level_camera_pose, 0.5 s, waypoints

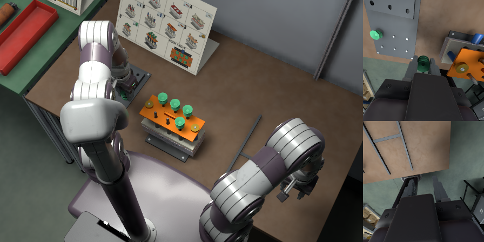R 295 1328 450, -1 100 -1, 86 0 -51, 46. L -244 1397 839, -1 100 0, 86 1 -52, 30. Base. Camera 1573, -3 89 46, 100 3 0
R574832363499600499586500449046 L439849460499600500586501448030 B500500500

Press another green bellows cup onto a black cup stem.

R574832362499600499586500449047 L466832441500600499586500448020
